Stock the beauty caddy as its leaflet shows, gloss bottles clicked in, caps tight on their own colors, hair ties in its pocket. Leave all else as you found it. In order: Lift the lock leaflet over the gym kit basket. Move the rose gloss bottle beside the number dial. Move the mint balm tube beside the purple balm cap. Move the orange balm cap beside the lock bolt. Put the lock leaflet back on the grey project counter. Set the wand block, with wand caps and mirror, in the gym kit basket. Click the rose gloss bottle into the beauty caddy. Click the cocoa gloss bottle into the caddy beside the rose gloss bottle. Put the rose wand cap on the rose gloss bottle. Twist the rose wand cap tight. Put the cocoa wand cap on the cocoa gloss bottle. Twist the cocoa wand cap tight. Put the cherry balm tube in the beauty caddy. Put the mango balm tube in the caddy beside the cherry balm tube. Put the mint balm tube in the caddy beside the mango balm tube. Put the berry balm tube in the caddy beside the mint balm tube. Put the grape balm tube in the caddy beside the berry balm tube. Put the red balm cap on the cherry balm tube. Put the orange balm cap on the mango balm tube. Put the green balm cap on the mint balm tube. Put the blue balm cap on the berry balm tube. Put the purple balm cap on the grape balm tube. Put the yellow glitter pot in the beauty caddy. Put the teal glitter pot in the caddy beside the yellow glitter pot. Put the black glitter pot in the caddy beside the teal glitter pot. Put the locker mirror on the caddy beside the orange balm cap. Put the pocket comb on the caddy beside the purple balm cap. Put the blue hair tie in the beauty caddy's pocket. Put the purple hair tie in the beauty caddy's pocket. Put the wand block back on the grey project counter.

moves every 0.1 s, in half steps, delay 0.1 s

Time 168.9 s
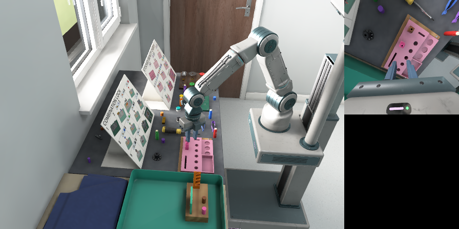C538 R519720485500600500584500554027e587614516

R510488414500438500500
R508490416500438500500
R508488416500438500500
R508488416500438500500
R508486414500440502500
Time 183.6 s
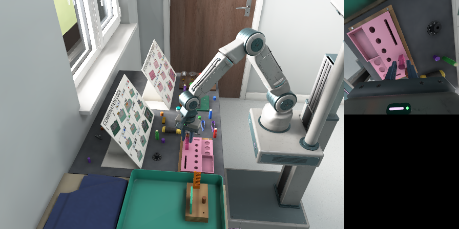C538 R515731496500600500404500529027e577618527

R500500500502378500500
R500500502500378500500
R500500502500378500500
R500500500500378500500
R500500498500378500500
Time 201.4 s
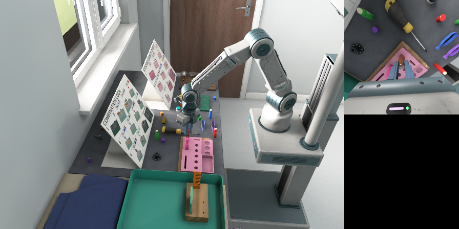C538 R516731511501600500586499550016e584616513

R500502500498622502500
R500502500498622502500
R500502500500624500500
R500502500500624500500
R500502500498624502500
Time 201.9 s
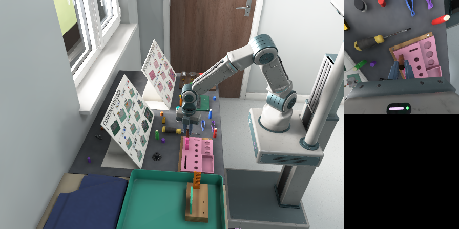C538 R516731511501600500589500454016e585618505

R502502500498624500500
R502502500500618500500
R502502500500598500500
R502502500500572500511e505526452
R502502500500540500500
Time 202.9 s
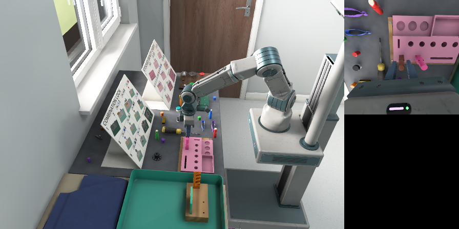C538 R516732510500600500517500401027e586622495

R500500500500380500500
R500500498500378500500
R500500500500378500500
R500498502500378502500
R500498500500378500500
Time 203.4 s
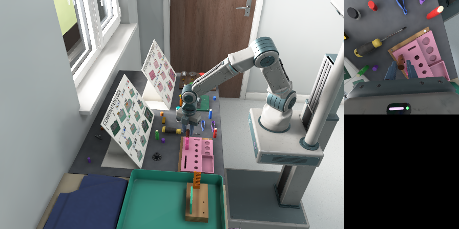C538 R516732511500600500592500460027e585619504

R500500500500378500500
R500500500500378500500
R500500500500378500500
R500500500500378500500e495494526
R500500500502380500500
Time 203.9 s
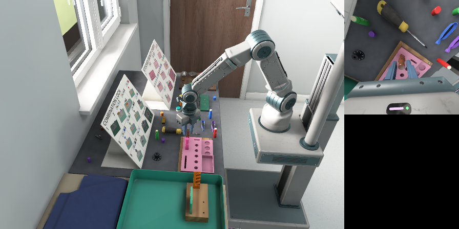C538 R516731511500600500576500565027e583616514

R500500500502380500500
R500500502500378500500
R500500502500378500500
R500500500500378500500
R502498498500378500500
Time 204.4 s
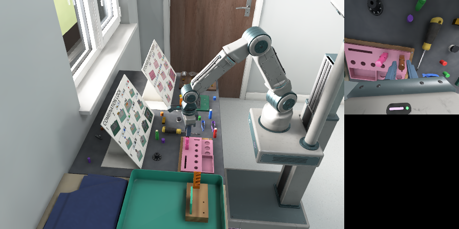C538 R516732511500600500474500597027e582615522

R500500500500378500500
R500500500500378500500
R500500500500378500500
R500500500502380502500
R500500500502380502500
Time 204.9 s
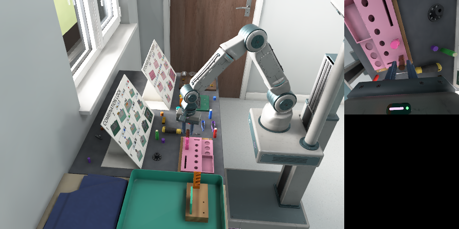C538 R516732511500600500400500508027e580615533

R502500500500378500500
R500500502500378500500
R500500502500378500500
R500500500500378500500e492506529
R500500500500378500500
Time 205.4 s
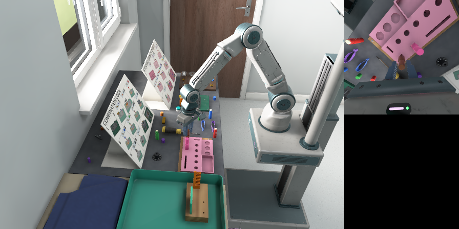C538 R516731511500600500450500413027e577617541

R500500500500382500500
R500500500500404500500
R500500500500430502500
R502500500500462502500e496506520
hold
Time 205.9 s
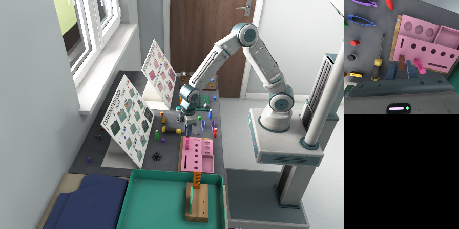C538 R516731511500600500529500404027e576619548

R500500500
hold
hold
hold
R500500500500500500473
hold
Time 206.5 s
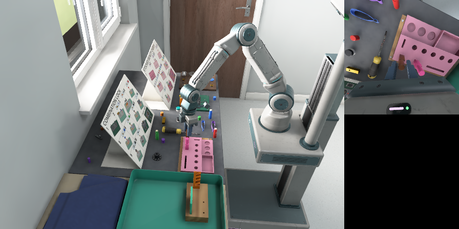C538 R516732511500600500535500406027e576619549

hold
hold
R500500500500516500500
R500500500500544500500
R500500500500576498500
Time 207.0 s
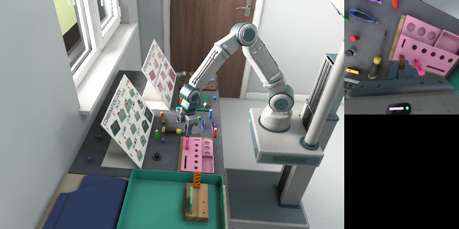C538 R516732511500600500531500405016e576619549

R500500500500602498500
R502500498500616500500
R500500498500620500500
R500500498498622498500
R500502498498622498500
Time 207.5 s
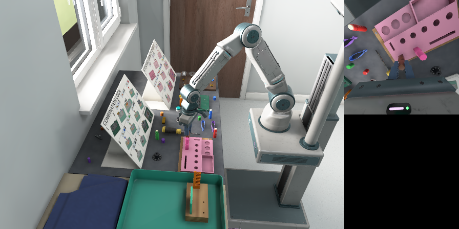C538 R516732511500600500435500424016e578616539

R500502498498622500500
R500502498498622500500
R500502498498622500500
R500502498498622500500
R500502498498622500500
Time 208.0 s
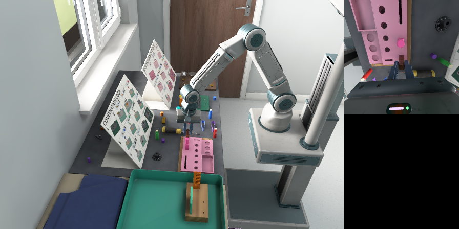C538 R516732511500600500403500526016e580615530

R500502498498622500500
R500502498498622500500
R500502498498620500500
R500502498498620500500
R498502498498622500500
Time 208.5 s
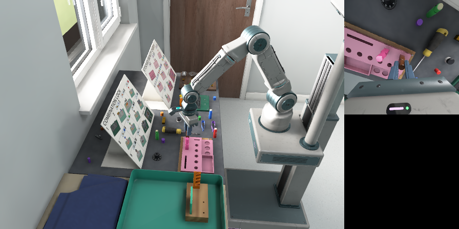C538 R516732511500600501471499596016e581615523

R498502498498622500500
R500502498498622500500e507504463
R500502498498622502500
R500502498498622502500
R500502500498622502500
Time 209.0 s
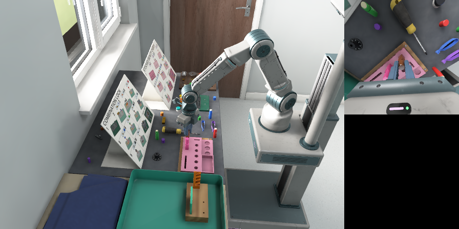C538 R516732511500600501573499568016e583616514

R500502500498622500500
R500502500498622500500
R500502500498622502500
R500502498500622502500
R500502498500620500500
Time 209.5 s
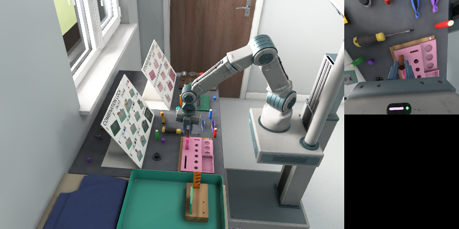C538 R516732511500600500593500463016e585618505

R500502500498620500500
R500502500498622500500
R502502500500610500500e505524452
R502502498500586500500
R502502500500556500500e502520466
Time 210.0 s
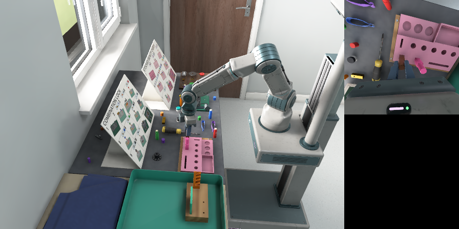C538 R516732511500600500512500401017e586623494

R502502500500526498500
hold
hold
hold
R500500500500500500511
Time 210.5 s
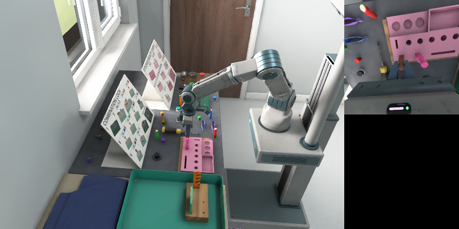C538 R516732511500600500486500401016e587625489

hold
hold
hold
R500498500
R500486500e508502491
R502470500500498500500e517500487
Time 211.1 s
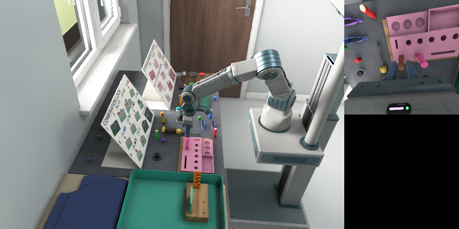C538 R516732511500600500486500401027e587625489

R513456505500488500500e527484499
R527452509500478500500e537468519
R542472516500466500500e537462530
R552498518500456500500
R555512521500452500500
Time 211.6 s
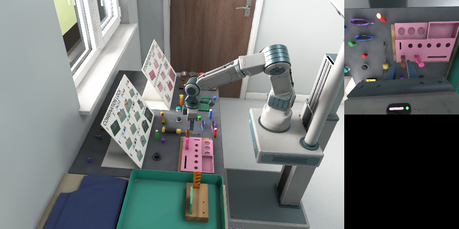C538 R523723513500600500506500400027e596618493

R557516521500452498500
R557516521500454498500
R557516521500454500500
R557516521500452500500
R557516521502452500500
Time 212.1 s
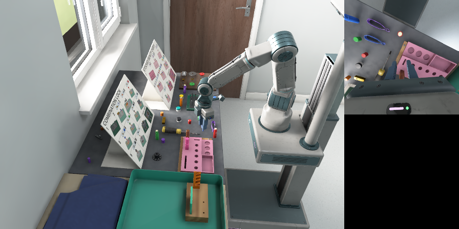C538 R538727518500600500548500412027e603610504

R555518521502452500500
R555516519500454500500
R548514517500462500500
R536510513500472500500
R519506506500484498500
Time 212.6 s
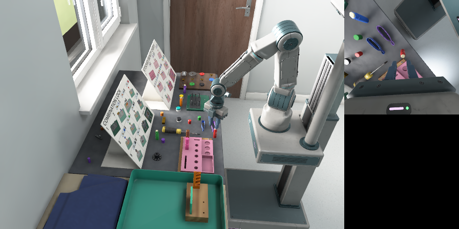C538 R552731523500600500578500438027e609605514

hold
hold
hold
R500516502
R499534504
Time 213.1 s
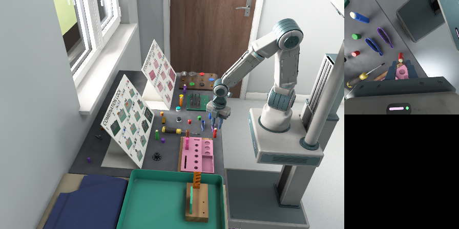C538 R553732524500600500581500442027e608606514

R498546502
R500548500
R500540500
R500524502
R500510502
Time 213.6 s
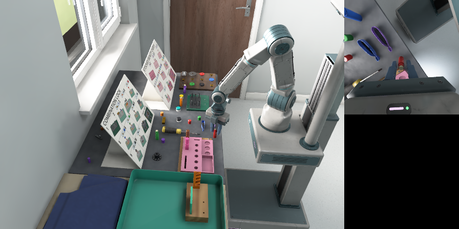C538 R553743524501600500581499441027e599610509

hold
hold
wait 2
R500500498
hold
hold
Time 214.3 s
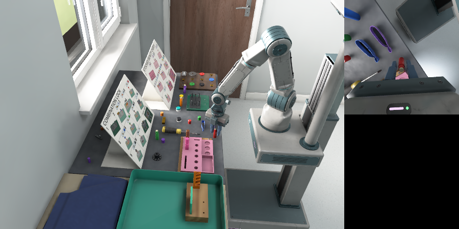C538 R553744524500600500581500441027e597611509

hold
R500500500500500500473
hold
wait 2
R500492500
R500476500
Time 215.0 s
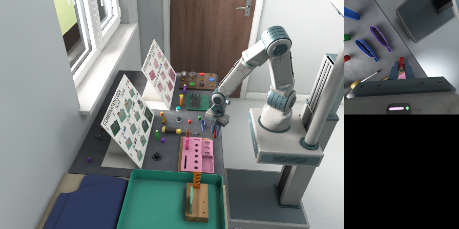C538 R553744524500600500581500441015e597611509

R500452500
R498426498500498500500
R493418484500492500500
R484428464500482500500
R474452446502472500500
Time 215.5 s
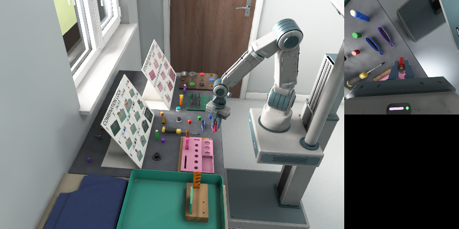C538 R552728522500600500583500445015e612604517

R466476434502466500500
R463494428500464500500
R463502426498464500500
R465504426498462500500
R465504426500462500500
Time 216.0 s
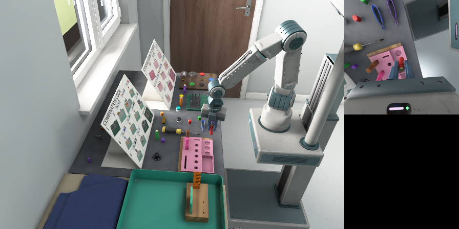C538 R544723506500600500595500470015e610606510

R463504428500462500500
R463504428500464500500
R463504428498464500500e477526459
R463504428498462502500
R463504426500462502500
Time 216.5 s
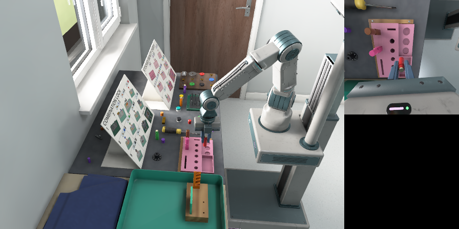C538 R533725484501600500600499508015e602614497

R465502428500464500500
R466512432500466500500
R469530439500468500500
R478542457498478502500
R490542478498488502500
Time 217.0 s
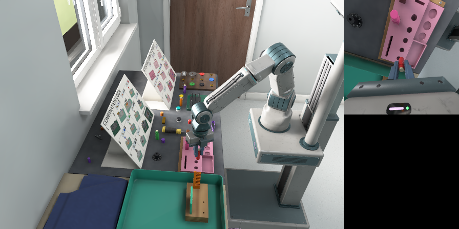C538 R525728468501600501593499536015e595621490

R497528495
R500512500
hold
R502500500
hold
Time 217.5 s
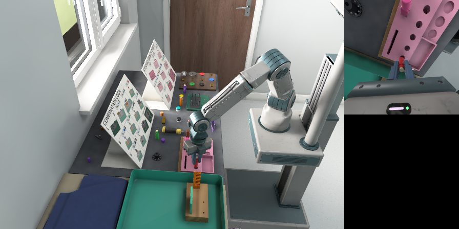C538 R524734465500600500591500541015e592624487

R502504500
R504510501
R504516501
R502516500
R500516500
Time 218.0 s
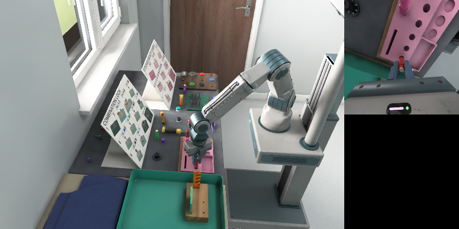C538 R525737465500600500591500541015e591625487

R500520500
R500524500
R500520500
R500514500
hold
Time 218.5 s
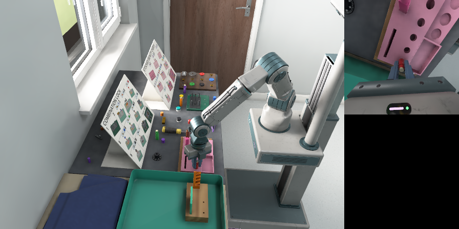C538 R524742465500600500591500541015e589627485

hold
R500502500500500500510
R500502500500500500508
hold
hold
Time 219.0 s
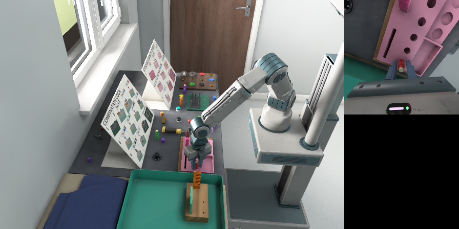C538 R524742465500600500591500541023e589627485

R500496502
R500482502
R500464502
R502436502
R498416508
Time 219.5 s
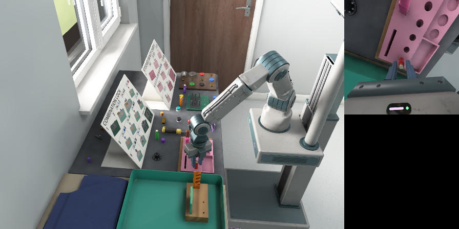C538 R525737465500600500591500541023e591626486

R496418530
R495438560
R491468588
R490492606
R488506614
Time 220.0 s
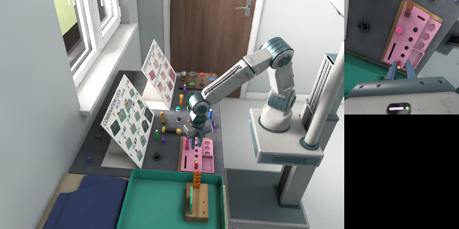C538 R523722480500600500591500541023e596617497

R488508616500500500503e487490534
R488508614e486494532
R488508614e481494535
R488508616502500500500e478496539
R488508616
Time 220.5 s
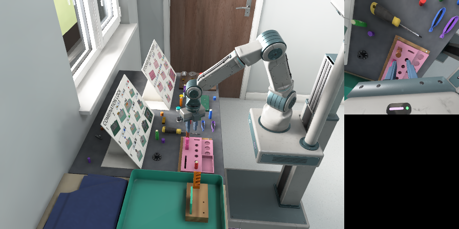C538 R520724513500600499591500541026e591614509

R490508614
R488508614
R488508614
R488508614
R488508616
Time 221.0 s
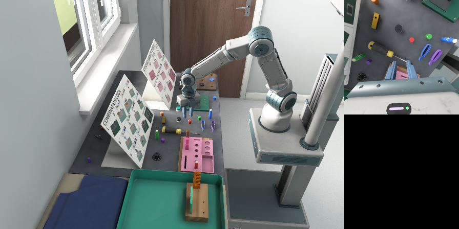C538 R517726540500600500591500541026e585614518

R488508616
R488508614
R488506614502500500503
R490508614
R488508614
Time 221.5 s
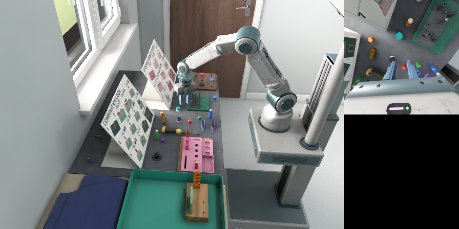C538 R514728571500600500591500541029e576618530

R490508606e464530548
R492508594e467530543
R494512564
R496516534
R498512512
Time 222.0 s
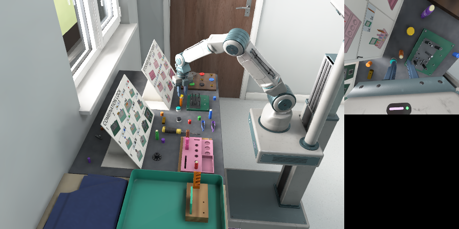C538 R512731594500600500591500541029e567625543

hold
hold
hold
R498516502
R495532505
R495546503
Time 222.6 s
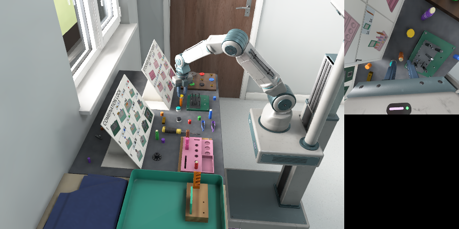C538 R511734595500600500591500541029e564628544

R498548502500498500500
R502540500
R502524502
R500510498
hold
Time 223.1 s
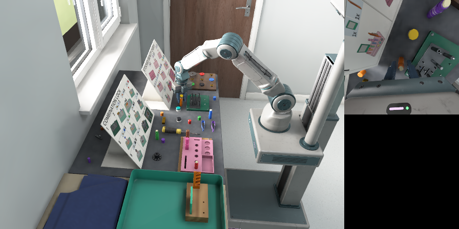C538 R511743595500600500591500542029e561632546

hold
hold
R500500500500500500471
hold
hold
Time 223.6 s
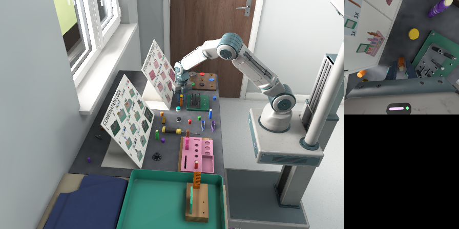C538 R511744595500600500591500542015e561632546

hold
R500498500
R500484500
R500464500
R500436498
R502416492
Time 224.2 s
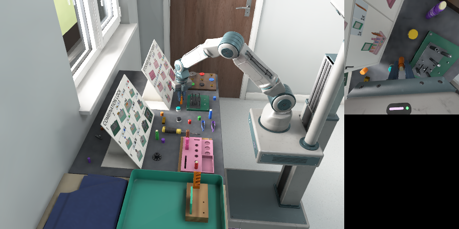C538 R511739595500600500591500542015e563630546

R506416467
R508430436
R511456410
R512480396
R513492389
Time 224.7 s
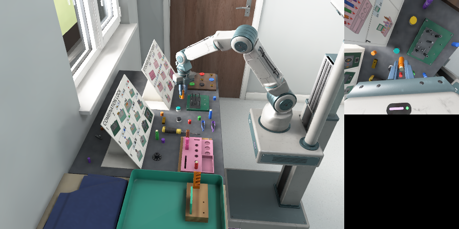C538 R513721577500600500591500542015e576618534

R514492387
R514490387
R514492387e536484452
R514492387
R514492387
